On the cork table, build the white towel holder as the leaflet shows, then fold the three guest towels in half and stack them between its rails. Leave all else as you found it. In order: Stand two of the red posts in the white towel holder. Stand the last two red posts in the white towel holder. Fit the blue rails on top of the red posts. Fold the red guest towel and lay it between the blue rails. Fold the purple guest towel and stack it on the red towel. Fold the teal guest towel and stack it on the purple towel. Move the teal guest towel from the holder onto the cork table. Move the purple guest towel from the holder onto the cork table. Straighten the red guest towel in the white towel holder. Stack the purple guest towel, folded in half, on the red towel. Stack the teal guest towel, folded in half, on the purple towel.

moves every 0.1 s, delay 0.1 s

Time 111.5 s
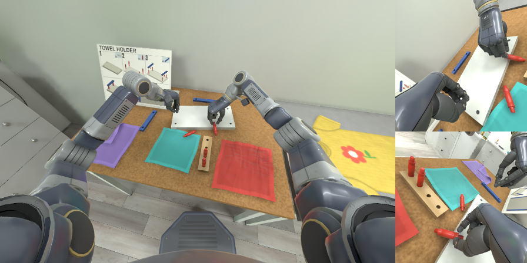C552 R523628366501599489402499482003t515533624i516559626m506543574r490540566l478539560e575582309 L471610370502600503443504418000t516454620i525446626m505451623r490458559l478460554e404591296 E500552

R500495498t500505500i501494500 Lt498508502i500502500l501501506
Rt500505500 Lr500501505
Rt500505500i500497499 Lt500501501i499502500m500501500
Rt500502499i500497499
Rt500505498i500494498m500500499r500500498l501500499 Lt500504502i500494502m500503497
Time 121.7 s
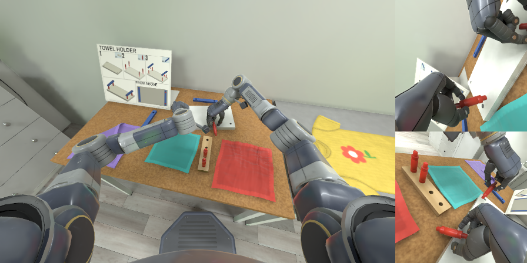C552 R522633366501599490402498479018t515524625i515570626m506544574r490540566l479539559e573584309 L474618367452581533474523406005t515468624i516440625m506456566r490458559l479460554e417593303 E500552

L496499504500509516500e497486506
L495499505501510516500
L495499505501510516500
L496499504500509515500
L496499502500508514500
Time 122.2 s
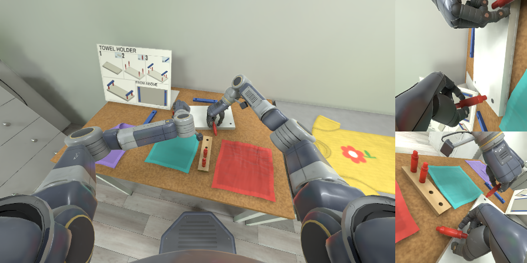C552 R522633366501599490402498479018t515524625i515570626m506544574r490540566l479539559e573584309 L471617370436563545452513413005t515468624i516440625m506456566r490458559l479460554e415586305 E500552

L498500501501506512500
L498504501501504507500
L498507501
L498505500
L500501500500500500500
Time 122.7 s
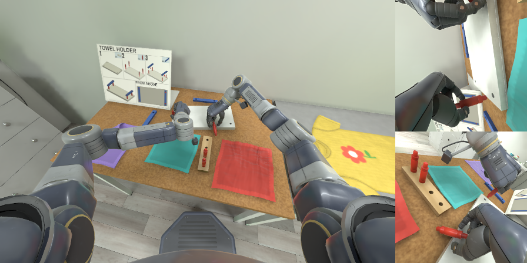C552 R522633366501599490402498479018t515524625i515570626m506544574r490540566l479539559e573584309 L470618372432553550443506418005t515468624i516440625m506456566r490458559l479460554e414584306 E500552

L500500499
hold
Rt500506500i500495500
L500503499501500501500
Rt500506500i500494500 L501507498501500502500e503500502
Rt500505500i500494500 L501508498
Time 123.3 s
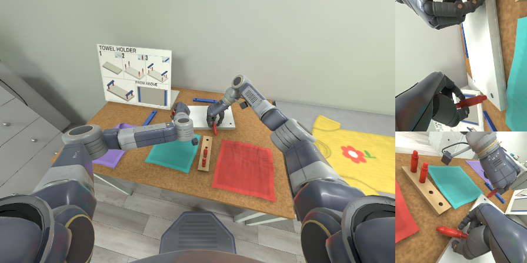C552 R522633366501599490402498479012t515528625i516566626m506544574r490540566l479539559e573584309 L470619372431552551443506418005t515468624i516440625m506456566r490458559l479460554e415584306 E500552

Rt500505500i500494500 L500505499
Rt500505500i500494500 L500504499
Rt500502499i500497499 L500503499
Rt500506498i501493498m500500498r500501498l500500499 L500503499
Rm500500497r500500497l500500497 L500503499
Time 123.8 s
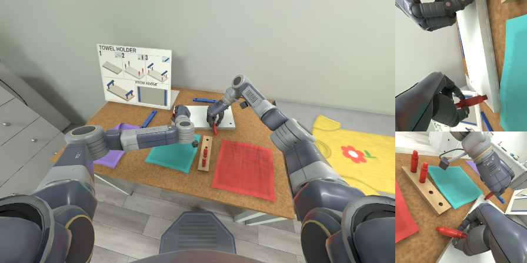C552 R522633366501599490402498479006t515532625i515561626m506544574r490540566l479539559e573584309 L470622372431551551443505418005t515468624i516440625m506456566r490458559l479460554e415585306 E500552

Rt500508498i501493498m500500497 L500503499
Rt501508498m500500497r500500497l501500497 L500503499
L500503499
Rt501507498m500500497r500500497l500501498 Lt503494499
hold
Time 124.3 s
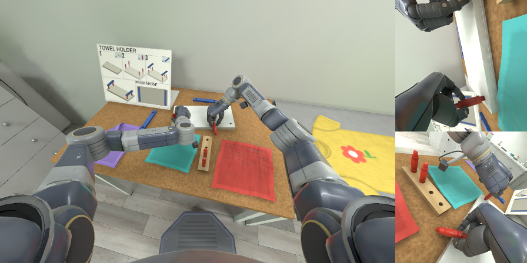C552 R522633366501599490402498479005t515532625i515560626m506544570r491540562l479539556e573584309 L470624372431551551443505418005t514468624i516440625m506456566r490458559l479460554e416586306 E500552

Rm500500497r499501498l500501499
L499500499t502496499i500504499
R500498499 Lt500499500i500501500
R499496499 Lt500501500i500499500
R499494499 Lt500502500i500498500
R500493498 L500499499t500503500i500497500
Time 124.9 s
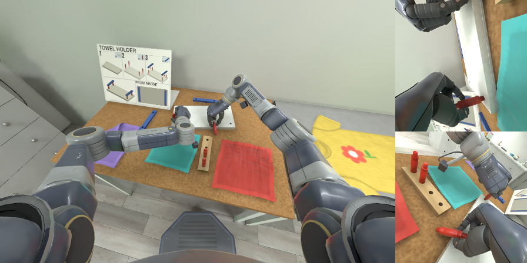C552 R522632366501599490402498479005t515532624i515560626m506544567r490541560l479540554e573583309 L470624372431551551443505418007t514469624i516439626m506456566r490458559l479460554e415586306 E500552

R500491498 Lt500504500i500496500
R500490498 Lt500512500i499487500m500501503r500500502l500500502
R500490499 Lt501511500i500487500m500502504l500501504
R500489499 L500498498i500491500m500502504l500501504
R500486499 L505495495m500499505r500500502
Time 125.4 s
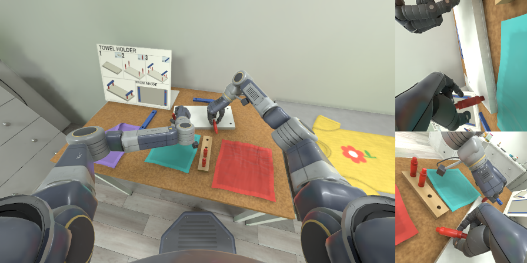C552 R522628366501599490402498479005t515532624i515560626m506544567r490541560l479540554e574582309 L470624372431551551443505418023t514480624i515427626m506457569r490458561l479460556e415586306 E500552

R501484499e501490503 L510489492l500500502
R503485499e502489502 L510480492m500498503r499500502
R506487499501501500500 L505474495r499500502
R505492499504504498500 L500476499496500495500m500500501
R504496499507508497500 L497481502492501489500r500500502
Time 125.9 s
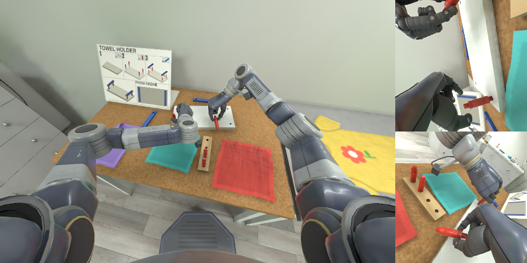C552 R523621366500600490402498480005t515532624i515560626m506544567r490541560l479540554e576579310 L473617369431551551443505418028t515483624i516424626m506456574r490458563l478461559e417584307 E500552

R504498498509511497500 L495486502490501486500r500501501
R505497498511513496500 L496491501490501485500e486499493
R507497499512514496500 L496493501490500484500r500501501e487500493
R508498500512514496500 L496494502489500484500
R509498500512513495500 L496495502489501485500
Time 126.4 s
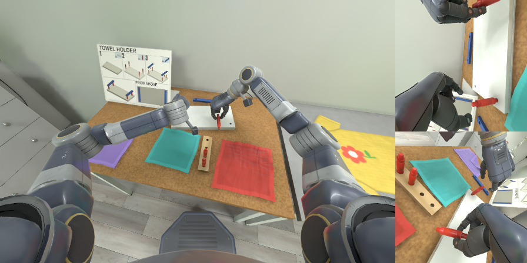C552 R526619367507599507400507501005t515532624i515560626m506544567r490541560l479540554e587583303 L472611370448575540443505418028t515483624i516424626m506456574r490459565l478461559e410582305 E500552

R509499500512513495500 L495495502489501485500
R509498500512514496500 L495495502489501485500
R508498499511514496500 L495496502490501484500
R508498500511513495500e511501490 L495496503490500484500
R509499500512513495500e510500491 L495496503489500485500
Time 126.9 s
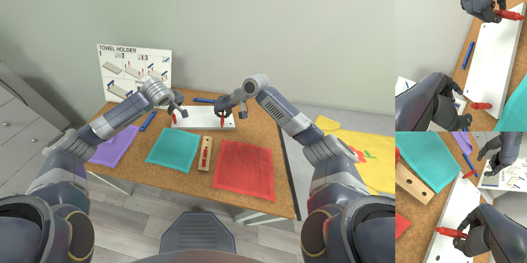C552 R532618368520595525405513529005t515532624i515560626m506544567r490541560l479540554e596586295 L471609371473594523443504418028t515483624i516424626m506456574r490460566l478461559e405585300 E500552

R509499500512514495500 L495497502489501486500
R508499501512514496500 L495498502490501486500
R508499501512513496500 L496498502493500489500
R508499500512513495500 L498498501495500493500
R509499501512514495500 L499498499498500496500
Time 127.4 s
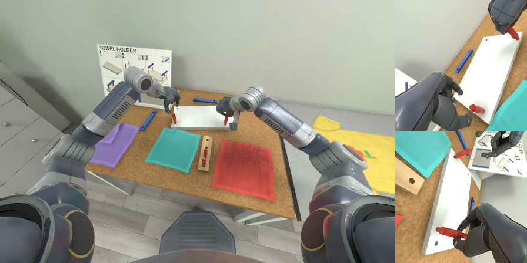C552 R537617369536585538417511555005t515532624i515560626m506544567r490541560l479540554e600588290 L470608372498600504443503418028t515483624i516424626m506456574r490460566l478461559e404587298 E500552

R509499501512514495500
R509498501512514495500 L500500499500500500500
R508499501511514495500
R506499501510512496500
R505500501509510496500
